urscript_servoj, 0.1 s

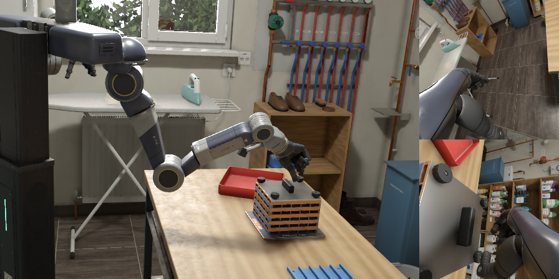R joints 42 30 5 87 21 -72 -80, 502 -554 170, 22 -57 -79, 93 37 0, 22, tips 17 21 106, 17 72 108, 6 44 74, -10 40 66, -21 39 60. L joints -94 -66 144 125 79 -113 18, 336 358 363, 0 0 -100, -100 0 0, 96, tips 15 12 123, 21 -106 124, 4 -106 125, -13 -107 122, -28 -104 102. Torso joints 657. Base. Camera -905 -1399 746, 72 63 -28, 67 -74 6
servoj([0.7395, 0.5260, 0.0789, 1.5270, 0.3716, -1.2628, -1.3923]) # right
rq_move(197) # right
set_thumb([0.017, 0.021, 0.106]) # right
set_index([0.017, 0.072, 0.108]) # right
set_middle([0.006, 0.044, 0.074]) # right
set_ring([-0.010, 0.040, 0.066]) # right
set_little([-0.021, 0.039, 0.060]) # right
servoj([-1.6483, -1.1556, 2.5087, 2.1759, 1.3810, -1.9687, 0.3226]) # left
rq_move(0) # left
set_thumb([0.015, 0.012, 0.123]) # left
set_index([0.021, -0.106, 0.124]) # left
set_middle([0.004, -0.106, 0.125]) # left
set_ring([-0.013, -0.107, 0.122]) # left
set_little([-0.028, -0.104, 0.102]) # left
set_torso([0.657])
set_base([0.000, 0.000, 0.0000])

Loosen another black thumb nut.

servoj([0.7632, 0.6324, 0.0984, 1.3754, 0.3193, -1.2151, -1.3483]) # right
set_index([0.016, 0.072, 0.108]) # right
